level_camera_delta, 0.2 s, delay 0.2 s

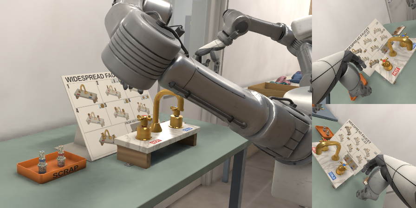R 196 161 1344, 0 100 0, -96 0 26, 59, tips 12 14 134, 26 88 135, 7 89 135, -11 44 71. L -53 161 994, 0 100 0, 57 0 -82, 60, tips 12 -13 134, 26 -89 135, 7 -89 135, -11 -43 71. Base. Camera 428, 1 21 98, 100 -5 0

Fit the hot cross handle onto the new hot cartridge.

done
